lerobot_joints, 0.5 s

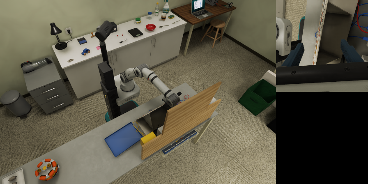R joints 87 36 57 14 111 82, 141 -546 328, 21 42 -88, 28 -89 -35, 80. Torso joints 420. Base. Camera -477 -1093 1481, 33 53 -78, 85 -53 -1
{"j1.pos": 86.9, "j2.pos": 36.4, "j3.pos": 57.0, "j4.pos": 14.4, "j5.pos": 110.5, "j6.pos": 81.6, "grip.pos": 72, "t1.pos": 419.7, "forward.pos": 0.0, "left.pos": 0.0, "turn_left.pos": 0.0}

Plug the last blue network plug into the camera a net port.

{"j1.pos": 81.0, "j2.pos": 32.5, "j3.pos": 51.6, "j4.pos": 5.9, "j5.pos": 106.4, "j6.pos": 43.2, "grip.pos": 100, "t1.pos": 419.7, "forward.pos": 0.0, "left.pos": 0.0, "turn_left.pos": 0.0}
